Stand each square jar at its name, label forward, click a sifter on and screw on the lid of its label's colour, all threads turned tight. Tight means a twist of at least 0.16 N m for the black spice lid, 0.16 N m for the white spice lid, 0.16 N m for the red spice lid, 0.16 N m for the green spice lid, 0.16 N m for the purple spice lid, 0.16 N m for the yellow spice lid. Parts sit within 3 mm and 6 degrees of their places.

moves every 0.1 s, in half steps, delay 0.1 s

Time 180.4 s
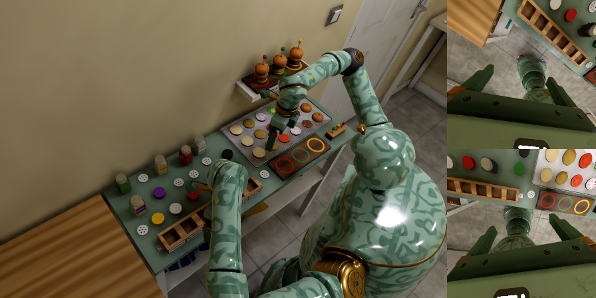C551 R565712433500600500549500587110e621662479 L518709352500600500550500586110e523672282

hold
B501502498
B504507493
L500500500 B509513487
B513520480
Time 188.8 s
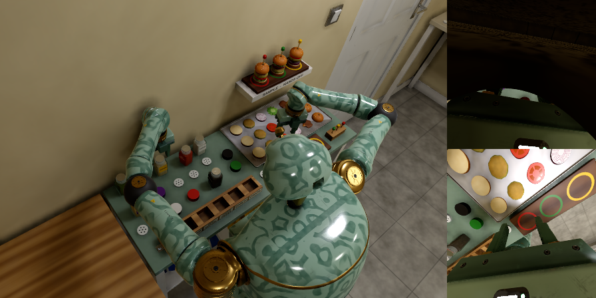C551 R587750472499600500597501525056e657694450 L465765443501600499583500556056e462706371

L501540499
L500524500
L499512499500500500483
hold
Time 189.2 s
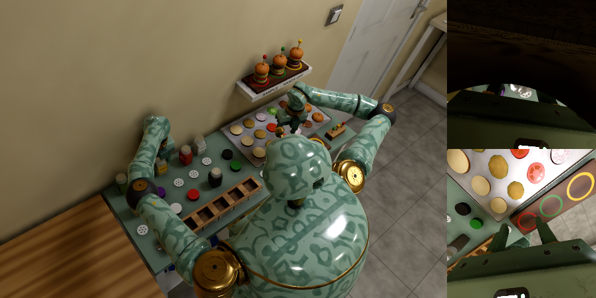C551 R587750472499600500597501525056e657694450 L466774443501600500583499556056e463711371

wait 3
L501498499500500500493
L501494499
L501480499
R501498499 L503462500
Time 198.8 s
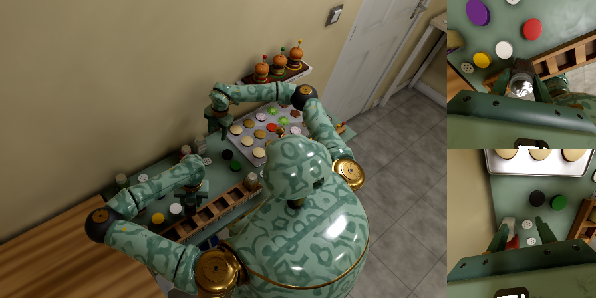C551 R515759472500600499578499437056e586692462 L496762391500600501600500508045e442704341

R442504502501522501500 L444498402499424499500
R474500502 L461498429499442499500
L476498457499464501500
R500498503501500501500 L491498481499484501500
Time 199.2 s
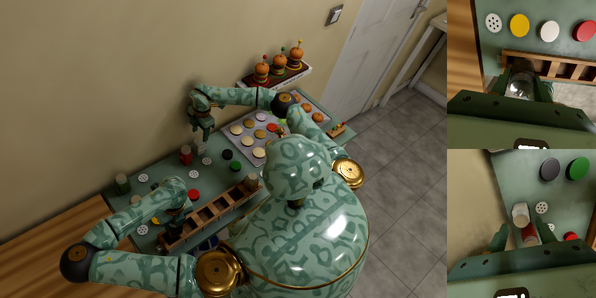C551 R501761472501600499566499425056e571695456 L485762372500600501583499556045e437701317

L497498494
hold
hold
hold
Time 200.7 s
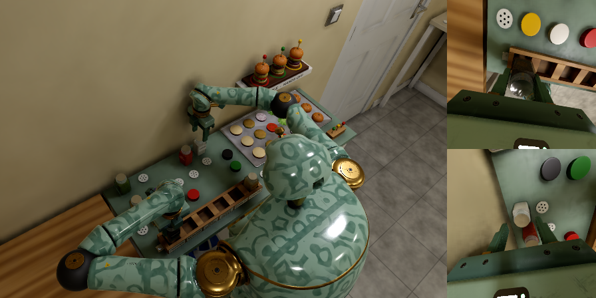C551 R501761472500600500566500425056e571695456 L483762370500600500579500561045e436700314

R503528497503510500500 L500520500
R503544497 L500526500
R501552499500502500500 L501528499
R500550500 L501528499
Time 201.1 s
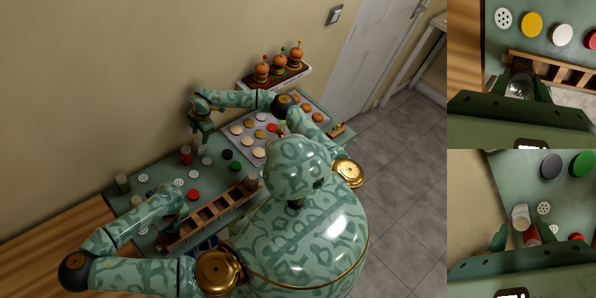C551 R501766472500600501562501422056e572698457 L483767370500600500579500561045e437703315

R500540500 L501524499e501522501
R501524499 L500516500e500520497
R501512499500500500483 L499508499500500500511e500510497
L500502500
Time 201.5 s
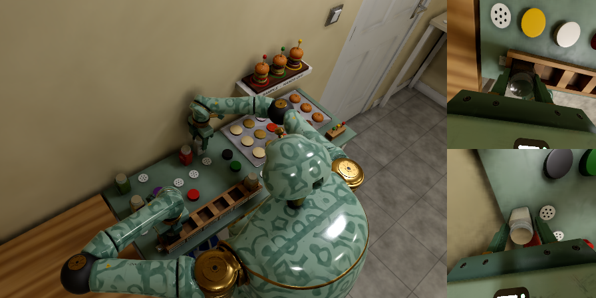C551 R501775472500600500562500422056e571703456 L483772370500600500579500561045e437708315

L501502499
L501500499
hold
R500498500501500501493 L500492500
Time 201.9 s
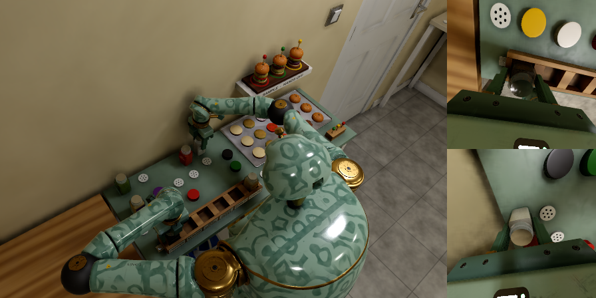C551 R501775472500600500562500422046e571703456 L483773370500600500579500561056e437708315

R500496500 L500482500
R500482500 L501462499
R500462497500500500500 L500444500
R500434492 L493438510
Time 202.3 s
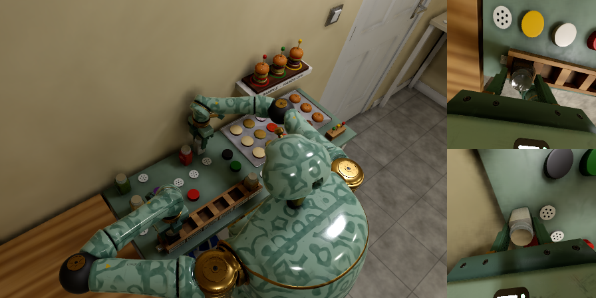C551 R501773472500600501562501422046e571703456 L483767370500600500579500561056e436705314

R501414483 L479444522
R498404466 L455462545
R498408445 L431478567499498499500
R495432419 L417492581
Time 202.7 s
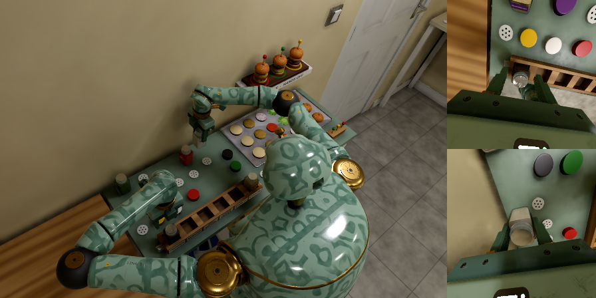C551 R501758468499600501562501422046e573693457 L478758375500600500579500561056e436699315

R495460398 L412498585
R492486384 L411500586
R493504378 L409502588
R491516374 L409506588
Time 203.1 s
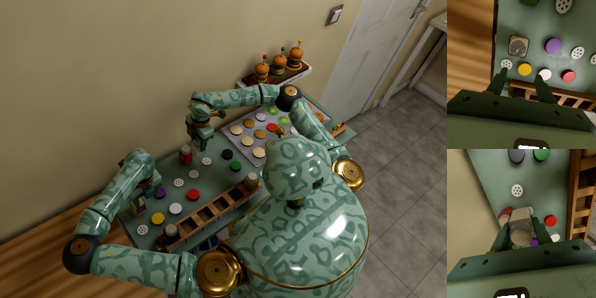C551 R500749446500600501562501422046e573686455 L458757394501600499579500562056e437699323

R490522372 L412510588
R491528374 L414512584
R491532374 L420514578503498503500
R491532374e443530463 L442512558
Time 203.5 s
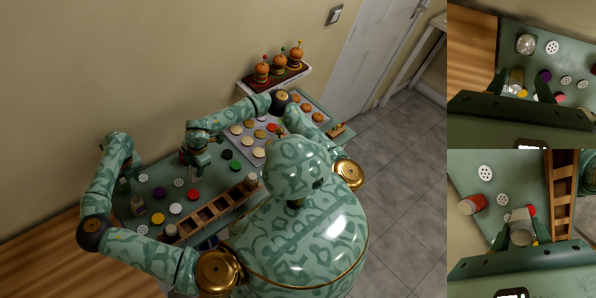C551 R498754420500600501562501422046e565688451 L440759412502600499578499562056e440702338

R493532375e439534456 L464508534
R494528380500500500500 L483502514
R494524388
R493518408 L500500500
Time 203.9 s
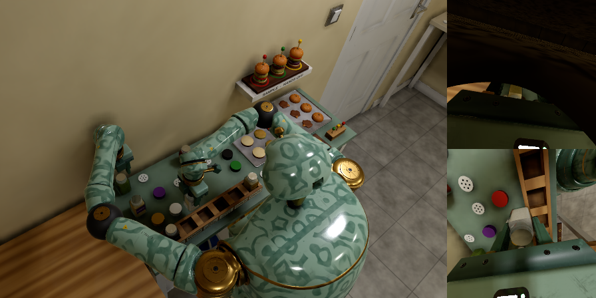C551 R497760398500600501562501422046e553694442 L433760418501600500578499563056e444704347

R495512431
R499506458
R499502476
hold
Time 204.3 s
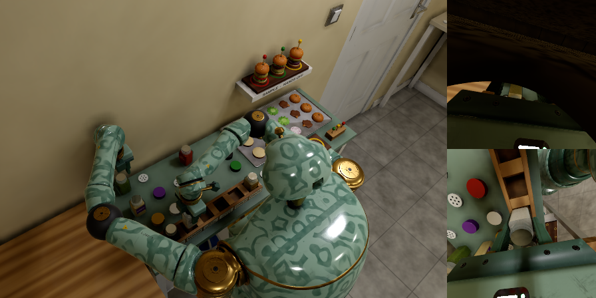C551 R496763382500600501562501422046e546697434 L433760418500600500578500562056e444704347

R500500497
hold
hold
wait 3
R501502499500496500500
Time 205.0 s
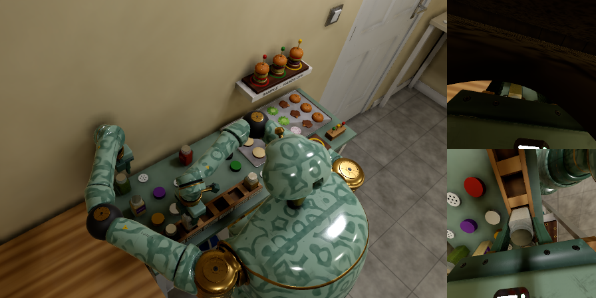C551 R496763381500600501562501422046e546697433 L433761418500600500578500563056e444704346

R500508497499492501500
R500512497
R500516500
R501520501
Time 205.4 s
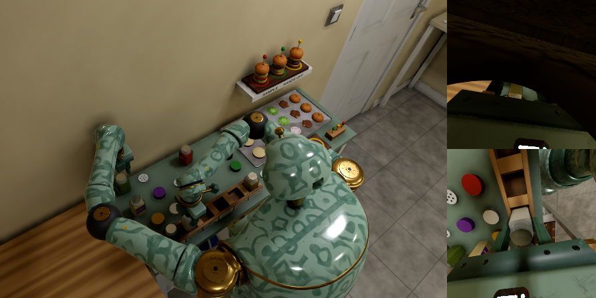C551 R496765381499600500565500424046e546698434 L433761418500600500578500563056e444704346

R501526499
R501526499
R501524499
R500516500 L501502501
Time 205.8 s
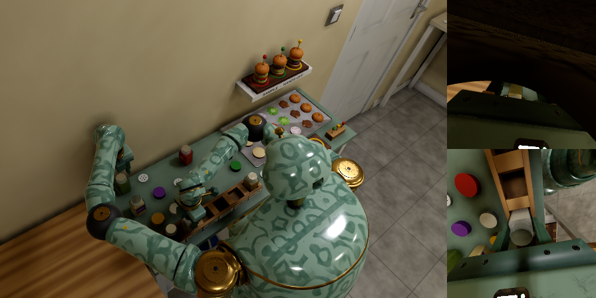C551 R496771381499600500565500424046e545701433 L433761418500600500578500563056e444704346

R500510500500498500511 L504506504500498500500
L504514504
R501498499 L504522504
R501482499 L503536503
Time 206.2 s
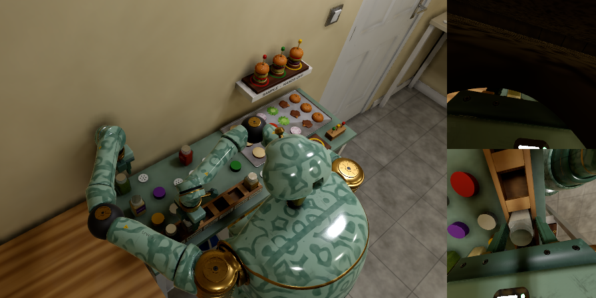C551 R496773381499600500566500424057e545703433 L433763419500600500577500563056e444705347

R501464499 L500548500
R501442501 L500548500
R500430506 L500538500
R499446528 L501522499
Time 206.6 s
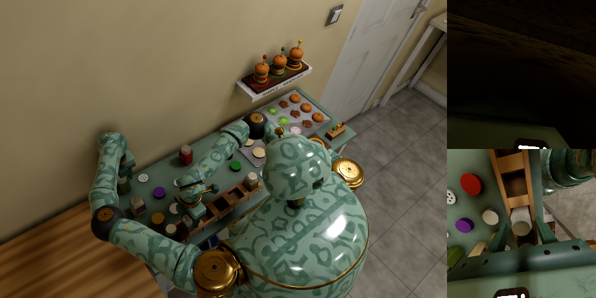C551 R496764381499600500566500424057e546698434 L433772420501600500577500563056e445710348

R497472555500496500500 L501510499500500500483
R493490589500492500500 L500502500
R492496612500490500500
R489498623501490499500e543500542
